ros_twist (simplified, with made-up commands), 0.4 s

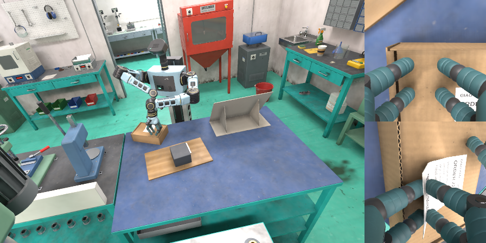R 441 7 98, 57 3 -82, 82 5 58, 0, tips 18 -5 130, 19 6 130, -19 6 131, -19 -5 130. L 547 87 89, 17 0 -99, 2 -100 0, 22, tips 18 20 131, 19 -19 131, -19 -19 131, -19 19 131. Base. Camera 1442 748 936, -73 -35 -58, -34 93 -13

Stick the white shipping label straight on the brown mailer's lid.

right_twist: {linear: {x: 0.018, y: -0.001, z: 0.044}, angular: {x: 0.00, y: 0.00, z: 0.00}}
right_gripper: {position: 0.000}
right_thumb: {thumb_x: 0.000, thumb_y: -0.001, thumb_z: 0.003}
right_index: {index_x: 0.000, index_y: 0.000, index_z: 0.000}
right_middle: {middle_x: 0.000, middle_y: 0.000, middle_z: 0.000}
right_ring: {ring_x: 0.000, ring_y: 0.000, ring_z: 0.000}
left_twist: {linear: {x: 0.000, y: 0.000, z: 0.000}, angular: {x: 0.00, y: 0.00, z: 0.00}}
left_gripper: {position: 0.023}
left_thumb: {thumb_x: 0.000, thumb_y: 0.000, thumb_z: 0.000}
left_index: {index_x: 0.000, index_y: 0.000, index_z: 0.000}
left_middle: {middle_x: 0.000, middle_y: 0.000, middle_z: 0.000}
left_ring: {ring_x: 0.000, ring_y: 0.003, ring_z: -0.002}
cmd_vel: {linear: {x: 0.000, y: 0.000}, angular: {z: 0.000}}
